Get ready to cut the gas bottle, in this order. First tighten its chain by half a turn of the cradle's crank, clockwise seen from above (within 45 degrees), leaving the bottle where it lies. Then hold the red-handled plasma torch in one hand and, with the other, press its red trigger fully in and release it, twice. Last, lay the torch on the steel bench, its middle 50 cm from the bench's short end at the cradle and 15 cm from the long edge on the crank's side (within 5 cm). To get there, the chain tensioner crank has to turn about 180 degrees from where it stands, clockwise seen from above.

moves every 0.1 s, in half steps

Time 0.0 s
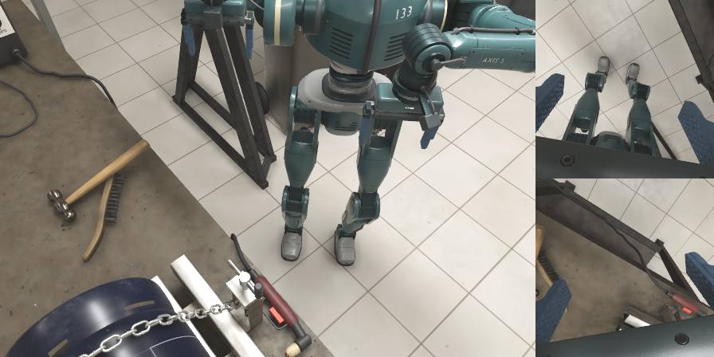C553 R474638435500600500600500492110e438601499 L560656390499600500400499509110e633614406

R500500500500500500496
R504512499496504495500
R512528499492510489494
R521550492488520477500
R529566479484528465500
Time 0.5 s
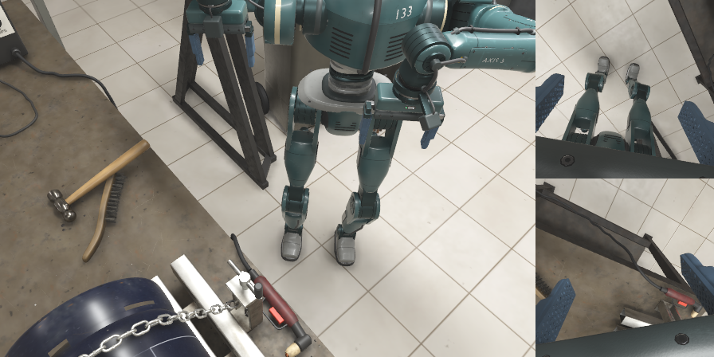C553 R477646434512599493597487482102e434609500 L560656390499600500400499509110e633614406

R536574461482534456495e454622489
R539566439488538450500e470598483
R537552423495540446496e483562480
R530536409501540444500
R522522402507540445496
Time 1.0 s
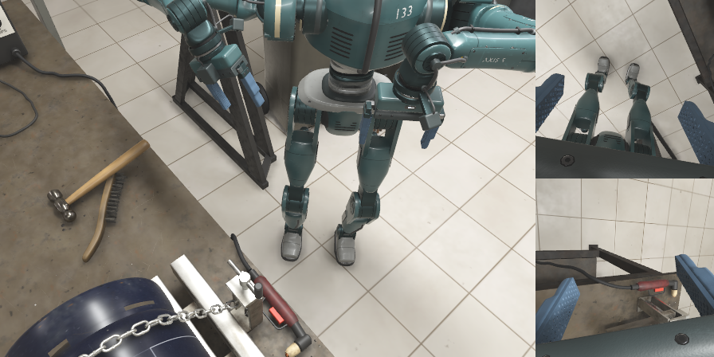C553 R486660416549584476570446453089e426631495 L560656390499600500400499509110e633614406

R517510398513538443500
R514502398518536444495
R513496396524534445500
R513494396528534447496
R510492396533536451500
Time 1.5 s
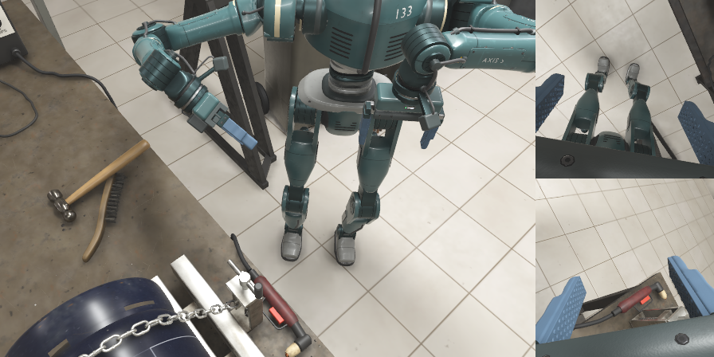C553 R489660392575560471524435428080e428659472 L560656390499600500400499509110e633614406

R506490394538536454496
R504490390539538459500
R502492389542542466495
R501494387545546474500
R500496386546548481500
